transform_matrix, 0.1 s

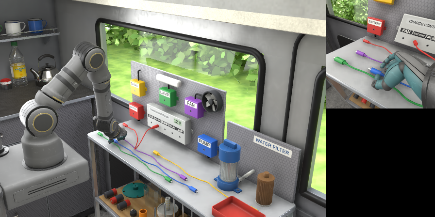R 436 171 9, -2 55 -84, 100 3 0, 13, tips 14 22 90, 14 57 92, 5 37 62. Base. Camera -295 -1134 747, 57 74 -37, 79 -61 -1
matrix: -0.026 0.999 -0.021 0.436 0.837 0.033 0.547 0.171 0.547 -0.003 -0.837 0.009; gripper: 0.013; thumb: 0.014 0.022 0.090; index: 0.014 0.057 0.092; middle: 0.005 0.037 0.062
base: 0.000 0.000 0.000

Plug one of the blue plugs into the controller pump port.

matrix: -0.022 1.000 -0.018 0.436 0.837 0.028 0.546 0.173 0.546 -0.003 -0.838 0.000
